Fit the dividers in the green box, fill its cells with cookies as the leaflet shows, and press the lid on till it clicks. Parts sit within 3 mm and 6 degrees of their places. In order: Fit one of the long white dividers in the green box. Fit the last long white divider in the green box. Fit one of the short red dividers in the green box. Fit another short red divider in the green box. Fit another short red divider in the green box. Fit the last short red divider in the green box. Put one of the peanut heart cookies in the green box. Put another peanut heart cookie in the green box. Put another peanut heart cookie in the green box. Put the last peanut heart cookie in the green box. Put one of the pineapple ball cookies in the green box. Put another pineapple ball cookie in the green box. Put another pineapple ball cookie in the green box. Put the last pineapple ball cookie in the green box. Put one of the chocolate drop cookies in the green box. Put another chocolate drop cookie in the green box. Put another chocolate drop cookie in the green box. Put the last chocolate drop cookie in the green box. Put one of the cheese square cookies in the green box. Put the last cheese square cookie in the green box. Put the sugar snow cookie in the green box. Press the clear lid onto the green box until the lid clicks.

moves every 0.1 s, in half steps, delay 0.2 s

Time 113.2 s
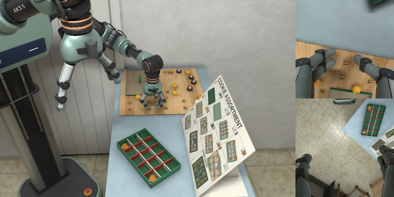C539 R467591371500600500570500571126t500425646i512574647m488574647e397559400 L509706496500600500400500494034t500526645i512475647m488475646e457639558

L552498599500572500500
L552496601500572500500
L550496603500572500500
L546496603500574500500
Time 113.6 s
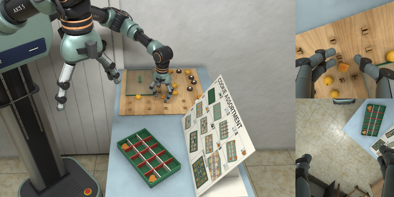C539 R467591371500600500570500571126t500425646i512574647m488574647e397559400 L520706516500600500410500543034t500526645i512475647m488475646e463622566

L544498605500574498500
L540496605500572498500
L536496607500572500500
L532496605500572500500
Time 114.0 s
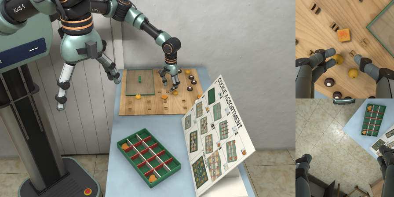C539 R467591371500600500570500571126t500425646i512574647m488574647e397559400 L532706540500600500448500586034t500526645i512475647m488475646e466612568

L528498605500570500500
L526496600502568498500
L520496584502558498500
L515496562502544500500
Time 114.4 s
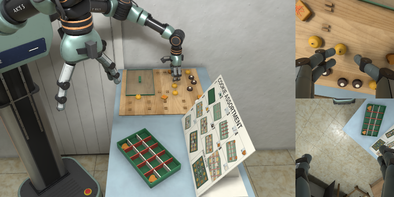C539 R467591371500600500570500571126t500425646i512574647m488574647e397559400 L539706561500600499494501600034t500526645i512475647m488475646e466616567

L505498534500524500500
L498498510
L494496502502502498500
hold
